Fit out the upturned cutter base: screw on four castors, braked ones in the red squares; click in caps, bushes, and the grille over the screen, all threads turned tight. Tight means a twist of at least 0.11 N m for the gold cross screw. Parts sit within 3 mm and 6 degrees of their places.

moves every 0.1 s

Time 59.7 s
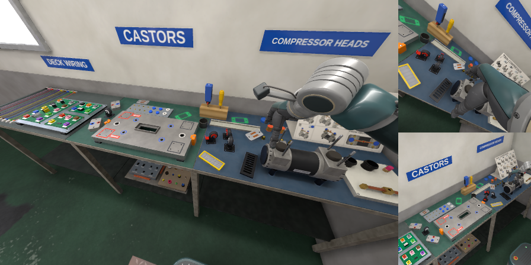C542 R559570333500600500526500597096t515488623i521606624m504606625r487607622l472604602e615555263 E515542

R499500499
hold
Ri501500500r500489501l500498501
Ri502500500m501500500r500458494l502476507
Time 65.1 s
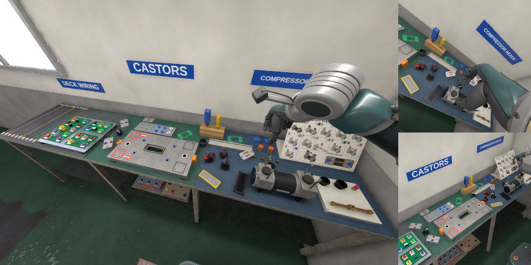C542 R558572332500600500526500597048t515515624i524578625m506578625r490540566l479539559e615556263 E515542

hold
hold
hold
hold
B501501501
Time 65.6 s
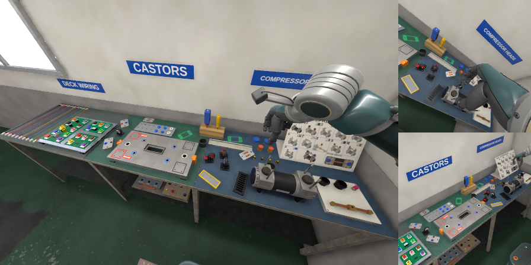C542 R558573332500600500526500597048t515515624i524578625m506578625r490540566l479539559e615556262 E515542

B504506505
B511514514
R497500501 B519525524
B527535533
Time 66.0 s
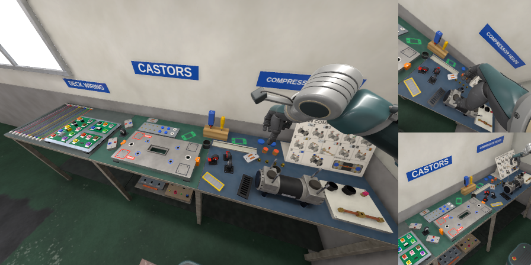C542 R558573332499600500526500597048t515515624i524578625m506578625r490540566l479539559e612556266 E515542

B533543541
B538549547
B541553551
B542555552
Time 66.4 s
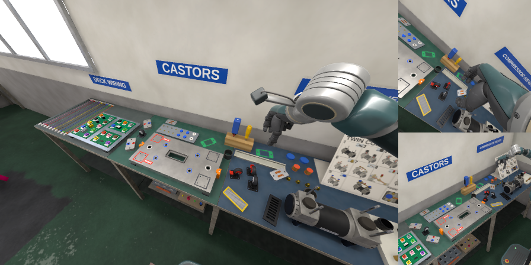C543 R557572328500600500526500597048t515515624i524578625m506578625r490540566l479539559e614554258 E515542

B541554552
B539552550
B536548546
B532542540
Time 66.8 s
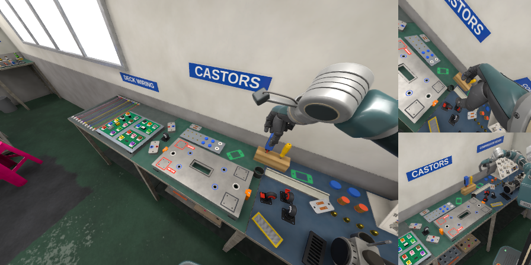C543 R557572328500600500526500597048t515515624i524578625m506578625r490540566l479539559e612554261 E515542

B526534533
B520525524
B512515515
hold
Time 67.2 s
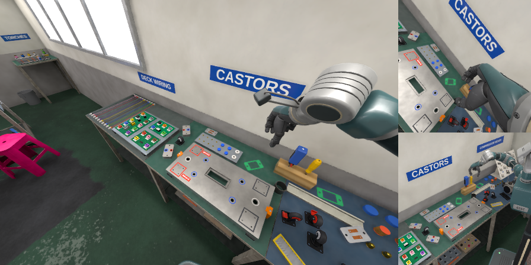C543 R558572327500600500526500597048t515515624i524578625m506578625r490540566l479539559e616554255 E515542

hold
hold
hold
hold
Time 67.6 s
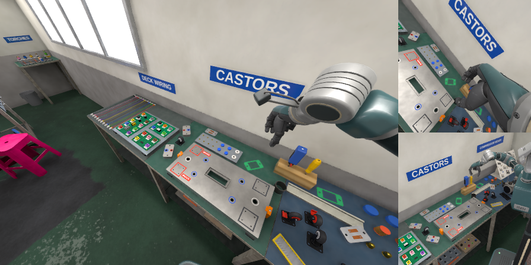C543 R557572328500600500526500597048t515515624i524578625m506578625r490540566l479539559e614554258 E515542

hold
hold
hold
hold
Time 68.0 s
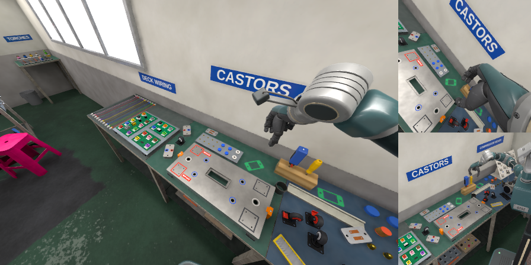C543 R557572328500600500526500597048t515515624i524578625m506578625r490540566l479539559e614554257 E515542

hold
R499501499
R498501499 E488509
E462527
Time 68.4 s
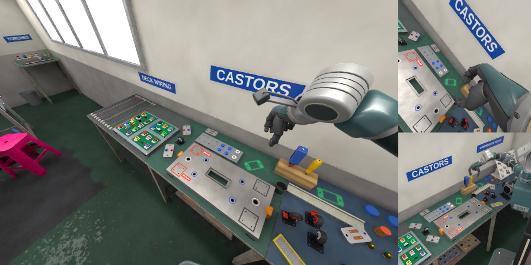C543 R557572328500600500526500597048t515515624i524578625m506578625r490540566l479539559e614554257 E515542

E431549
E410563
E411562
E435545
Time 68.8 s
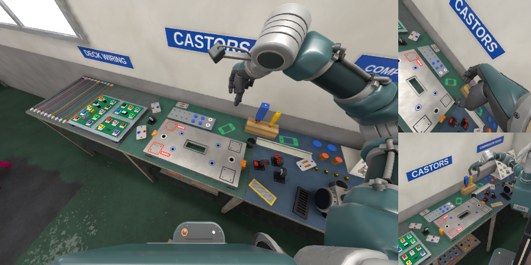C554 R530569342500600500500500600048t515515624i524578625m506578625r490540566l479539559e603551289 E500553

hold
hold
hold
hold
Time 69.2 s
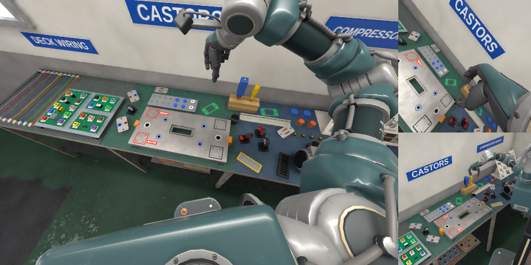C561 R510567348500600500482500598048t515515624i524578625m506578625r490540566l479539559e592549308 E490560

hold
hold
R503504498500498500500
R509508498500496500500
R518516498500492500500
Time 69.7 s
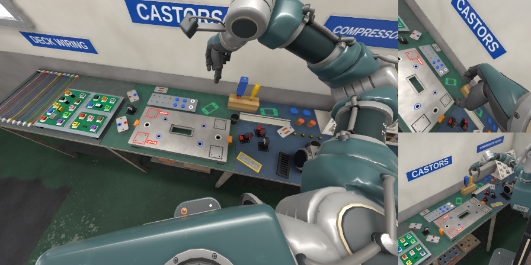C561 R513569348500600500478500598048t515515624i524578625m506578625r490540566l479539559e595550306 E490560

R525522499500489500500
R533529499500486500500
R537533499500484500500
R539536499501482500500
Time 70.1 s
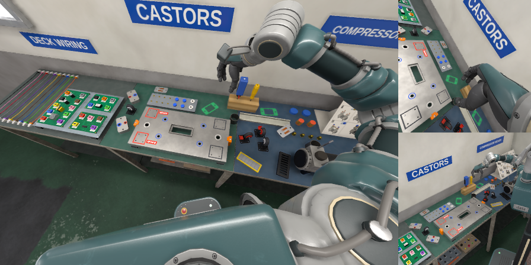C561 R525579348500600500462500592048t515515624i524578625m506578625r490540566l479539559e608555291 E490560

R538537499501482500500
R538537500500482500500
R537537500500482500500
R537538500500482500500
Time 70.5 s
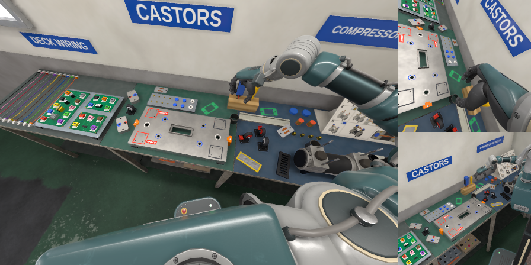C561 R542597349500600500437500578048t515515624i524578625m506578625r490540566l479539559e619555274 E490560

R537539500501482500500
R537539500501482500500
R537539500501482500500
R536540500500482500500
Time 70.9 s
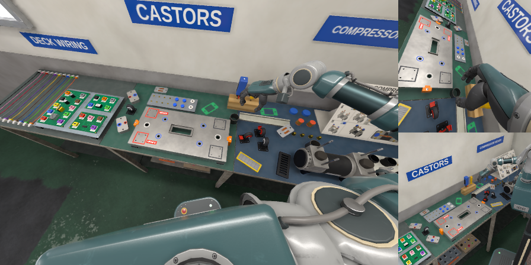C561 R556611350500600500421500562048t515515624i524578625m506578625r490540566l479539559e622553265 E490560

R535540499500482500500
R534541499500482499500
R534541499501482499500
R534541499501482499500
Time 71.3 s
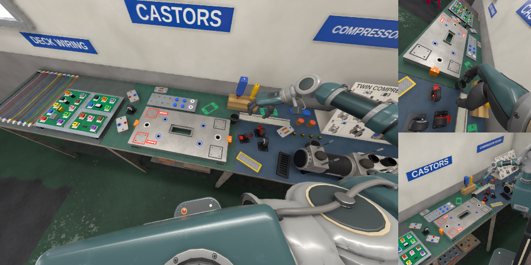C561 R572629351500600500407500538048t515515624i524578625m506578625r490540566l479539559e621556266 E490560

R534541499500481500500
R534541499500481500500e485526529
R533541499500482499500e482528531
R529536499501484499500
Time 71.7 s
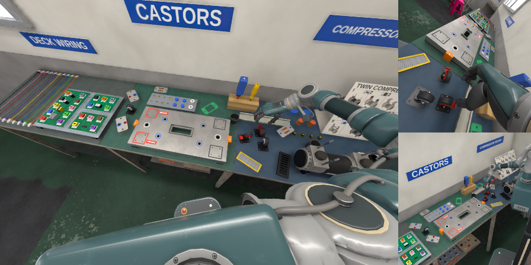C561 R585644351500600500401500516048t515515624i524578625m506578625r490540566l479539559e618563272 E490560

R524532498500486499500
R517523498500489499500
R511515498500493499500
R505507498
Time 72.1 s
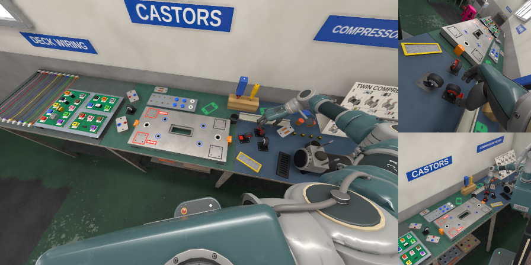C561 R593655351500600500400500500048t515515624i524578625m506578625r490540566l479539559e614570278 E490560

hold
R499500498
R499500498501500500500
hold
hold
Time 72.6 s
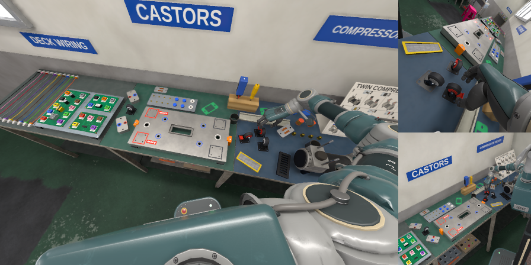C561 R593655352500600500400500500048t515515624i524578625m506578625r490540566l479539559e614571278 E490560

R498503497
R498507497500501500500
R497514498500502500500
R497520498
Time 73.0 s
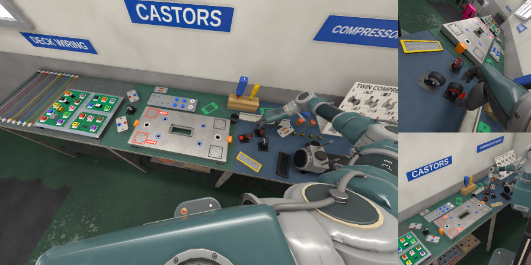C561 R592659352500600500400500501048t515515624i524578625m506578625r490540566l479539559e613572279 E490560

R497525497500501500500
R498526497
R498522497
R499517497501500500500
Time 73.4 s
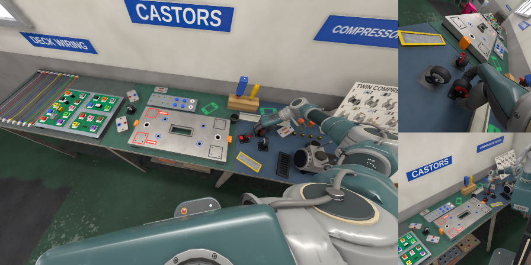C561 R592669351500600500400500502048t515515624i524578625m506578625r490540566l479539559e609578281 E490560

R499509497
R499505497
hold
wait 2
Rt500506500i500495500m500495500
